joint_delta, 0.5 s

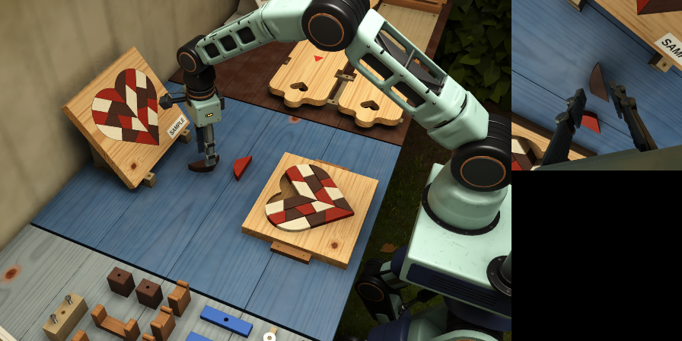R joints -4 50 -11 77 11 54 -59, 625 -31 860, 0 0 -100, 76 -65 -1, 44. Torso joints 342. Base. Camera 138 769 1735, 28 -64 -71, -91 -41 1

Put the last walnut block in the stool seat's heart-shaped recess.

R502515504505501479498500 B500500500
